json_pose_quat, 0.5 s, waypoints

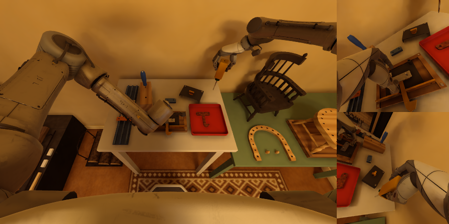R 738 -291 223, 4 -2 -100, 43 90 0, 36, tips 14 23 134, 25 75 135, 7 75 135, -11 75 131. L 526 8 68, 1 -7 -100, -99 -11 0, 23, tips 15 -24 128, 17 -81 131, 6 -45 90, -11 -44 71. Base. Head 0 55. Camera 130 -2 680, 57 0 -82, 0 -100 0
{"right": {"position": [0.738, -0.291, 0.223], "rotation": [0.019, 0.222, 0.975, -0.005], "gripper": 0.036, "thumb": [0.014, 0.023, 0.134], "index": [0.025, 0.075, 0.135], "middle": [0.007, 0.075, 0.135], "ring": [-0.011, 0.075, 0.131]}, "left": {"position": [0.526, 0.008, 0.068], "rotation": [0.023, 0.745, -0.667, 0.026], "gripper": 0.023, "thumb": [0.015, -0.024, 0.128], "index": [0.017, -0.081, 0.131], "middle": [0.006, -0.045, 0.090], "ring": [-0.011, -0.044, 0.071]}, "base": [0.000, 0.000, 0.000], "head": [0.000, 0.959]}

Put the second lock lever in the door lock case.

{"right": {"position": [0.738, -0.291, 0.224], "gripper": 0.021, "thumb": [0.016, 0.062, 0.120], "index": [0.022, 0.052, 0.128], "middle": [0.006, 0.062, 0.130], "ring": [-0.011, 0.070, 0.130]}, "left": {"gripper": 0.104, "thumb": [0.009, 0.010, 0.134], "index": [0.025, -0.112, 0.135], "middle": [0.006, -0.113, 0.136], "ring": [-0.011, -0.043, 0.071]}}
